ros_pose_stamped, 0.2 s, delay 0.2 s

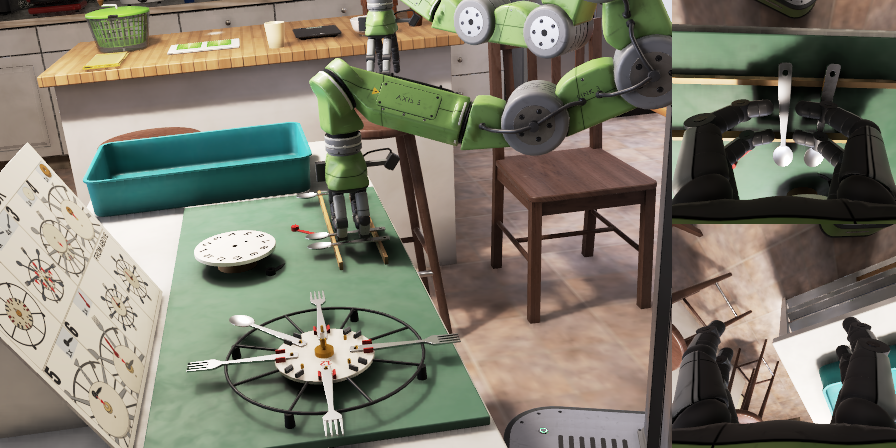R 516 -466 984, 0 0 -100, 0 100 0, 126, tips 18 -74 147, 18 74 147, -18 74 147, -18 -74 147. L 471 174 843, 0 0 -100, -34 94 0, 21, tips 18 19 131, 18 -19 131, -18 -18 131, -18 18 131. Base. Camera 171 1389 1362, 24 -90 -37, -97 -23 -8
right_pose: {position: {x: 0.5163, y: -0.4657, z: 0.9845}, orientation: {x: 0.000, y: -1.000, z: -0.001, w: 0.000}}
right_gripper: {position: 0.1261}
right_thumb: {thumb_x: 0.0184, thumb_y: -0.0739, thumb_z: 0.1467}
right_index: {index_x: 0.0184, index_y: 0.0737, index_z: 0.1467}
right_middle: {middle_x: -0.0184, middle_y: 0.0737, middle_z: 0.1467}
right_ring: {ring_x: -0.0184, ring_y: -0.0737, ring_z: 0.1467}
left_pose: {position: {x: 0.4708, y: 0.1735, z: 0.8428}, orientation: {x: 0.172, y: -0.985, z: 0.000, w: 0.001}}
left_gripper: {position: 0.0210}
left_thumb: {thumb_x: 0.0185, thumb_y: 0.0185, thumb_z: 0.1306}
left_index: {index_x: 0.0184, index_y: -0.0185, index_z: 0.1309}
left_middle: {middle_x: -0.0184, middle_y: -0.0180, middle_z: 0.1308}
left_ring: {ring_x: -0.0184, ring_y: 0.0183, ring_z: 0.1307}
base: {forward: 0.0000, left: 0.0000, turn_left: 0.000}

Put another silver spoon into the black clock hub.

right_pose: {position: {x: 0.5161, y: -0.4656, z: 0.9846}, orientation: {x: 0.000, y: -1.000, z: -0.001, w: 0.000}}
right_index: {index_x: 0.0184, index_y: 0.0736, index_z: 0.1467}
right_middle: {middle_x: -0.0184, middle_y: 0.0736, middle_z: 0.1467}
right_ring: {ring_x: -0.0184, ring_y: -0.0736, ring_z: 0.1467}
left_pose: {position: {x: 0.4705, y: 0.1732, z: 0.8432}, orientation: {x: 0.172, y: -0.985, z: -0.001, w: 0.000}}
left_gripper: {position: 0.0113}
left_thumb: {thumb_x: 0.0185, thumb_y: 0.0132, thumb_z: 0.1306}
left_index: {index_x: 0.0184, index_y: -0.0133, index_z: 0.1308}
left_middle: {middle_x: -0.0184, middle_y: -0.0127, middle_z: 0.1308}
left_ring: {ring_x: -0.0184, ring_y: 0.0131, ring_z: 0.1307}
base: {forward: -0.0001, left: 0.0000, turn_left: 0.000}
